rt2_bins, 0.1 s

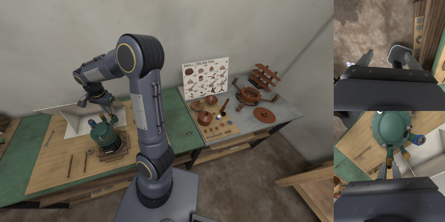R 392 -399 277, 0 0 -100, 100 0 0, 15. L 436 400 324, 0 -1 -100, 26 -96 1, 92. Base. Head -76 52. Camera -10 -74 793, 14 -60 -78, -97 -24 0

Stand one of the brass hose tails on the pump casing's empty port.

0 128 124 123 128 128 128 255 128 128 128 128 128 128 41 128 128 128 128 128
